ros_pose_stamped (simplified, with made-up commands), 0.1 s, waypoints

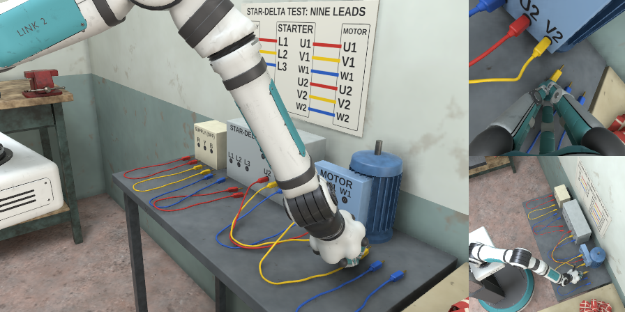R 609 -393 21, 67 -3 -74, -28 -94 -21, 0, tips 0 -6 150, 9 -4 152, 5 5 150, -3 8 151, -7 -1 150. Base. Camera -56 -674 493, 69 63 -35, 68 -74 0
pose: {position: {x: 0.6092, y: -0.3933, z: 0.0209}, orientation: {x: -0.916, y: 0.170, z: -0.359, w: 0.049}}
gripper: {position: 0.0000}
thumb: {thumb_x: 0.0000, thumb_y: -0.0060, thumb_z: 0.1499}
index: {index_x: 0.0090, index_y: -0.0039, index_z: 0.1515}
middle: {middle_x: 0.0053, middle_y: 0.0046, middle_z: 0.1505}
ring: {ring_x: -0.0034, ring_y: 0.0080, ring_z: 0.1510}
little: {little_x: -0.0069, little_y: -0.0006, little_z: 0.1504}
base: {forward: 0.0000, left: 0.0000, turn_left: 0.000}

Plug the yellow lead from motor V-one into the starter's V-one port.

pose: {position: {x: 0.5783, y: -0.3920, z: 0.0169}, orientation: {x: -0.918, y: 0.172, z: -0.354, w: 0.050}}
gripper: {position: 0.0571}
thumb: {thumb_x: 0.0000, thumb_y: 0.0300, thumb_z: 0.1237}
index: {index_x: -0.0374, index_y: 0.0123, index_z: 0.1097}
middle: {middle_x: -0.0234, middle_y: -0.0324, middle_z: 0.1104}
ring: {ring_x: 0.0235, ring_y: -0.0321, ring_z: 0.1103}
little: {little_x: 0.0380, little_y: 0.0121, little_z: 0.1109}
base: {forward: -0.0005, left: 0.0000, turn_left: 0.000}
